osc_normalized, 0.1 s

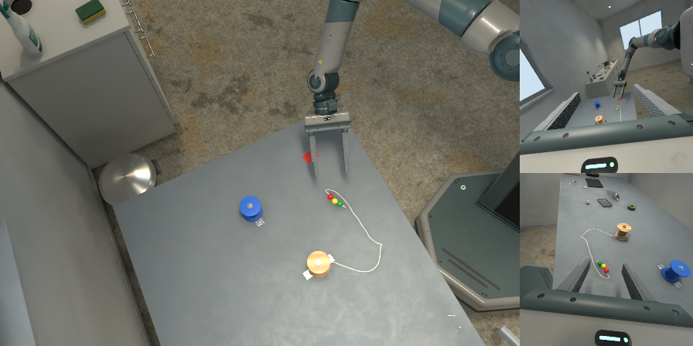R 418 -495 904, 57 57 -59, 70 -71 0, 76. L 542 67 1239, -18 -98 -7, -97 19 -16, 128. Camera 929 -123 2305, -24 -34 -91, -65 75 -11

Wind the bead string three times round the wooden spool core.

[-0.014, -0.017, 0.057, 0.000, 0.000, 0.000, -0.26, 0.000, 0.000, 0.000, 0.000, 0.000, 0.000, -1.00]
